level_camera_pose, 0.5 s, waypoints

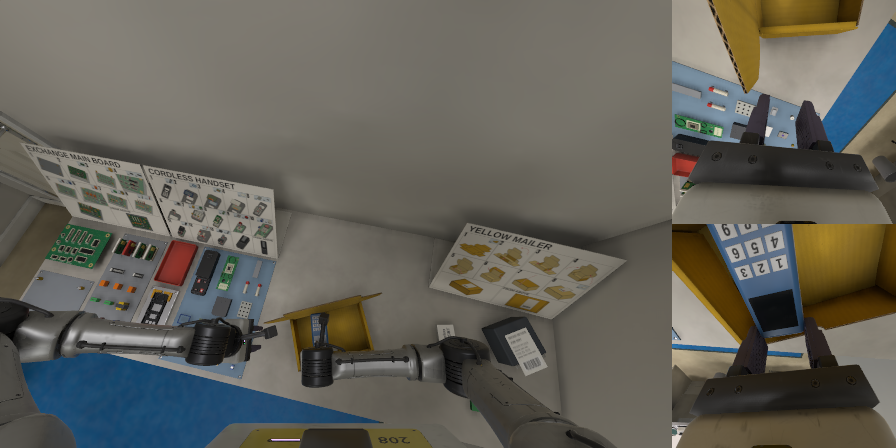R -42 813 -92, 0 100 0, 100 0 9, 47. L -223 745 -42, 24 97 0, 0 0 -100, 35. Base. Head 0 69. Camera 921, 0 93 36, 100 0 0
R490703227500600500600500509047 L444686240524597500500500400035 B500500500 E500500

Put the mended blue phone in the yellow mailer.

R488716234500600500596500529040 E501500
